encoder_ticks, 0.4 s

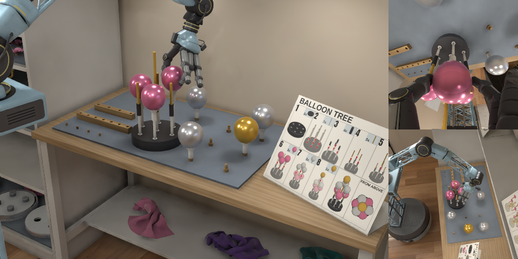R joints -11 57 -25 72 21 81 84, 770 -27 258, -42 7 -91, -18 -98 1, 82, tips 0 -56 176, 30 120 161, 0 50 178, -30 120 161. Torso joints 610. Camera -535 -1323 910, 67 61 -43, 68 -74 0
1928,2693,1765,2869,2290,2972,2998,82,0,-56,176,30,120,161,0,50,178,-30,120,161,610

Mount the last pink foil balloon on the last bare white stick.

1929,2703,1768,2872,2294,2958,2997,81,0,-55,176,30,123,159,0,48,178,-30,123,159,610
